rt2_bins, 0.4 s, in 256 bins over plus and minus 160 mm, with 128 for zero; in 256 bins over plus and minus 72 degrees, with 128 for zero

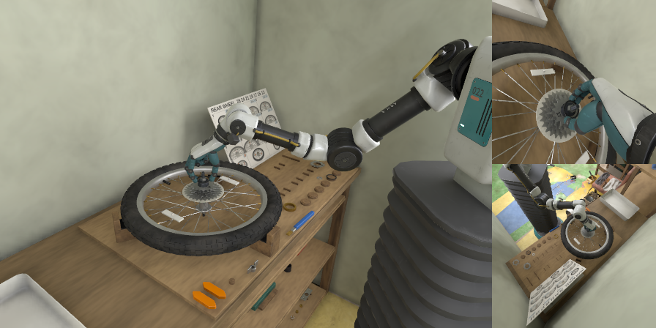R 599 -372 945, 0 -1 -100, 100 0 0, 35, tips 16 22 124, 23 72 126, 6 73 125, -10 43 56, -22 41 51. Base. Camera 554 583 1477, -8 -89 -45, -100 7 4

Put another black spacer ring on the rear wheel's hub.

0 128 129 121 128 127 128 205 128 128 128 128 128 128 128 128 128 128 128 128 128 128 128 128 128 128
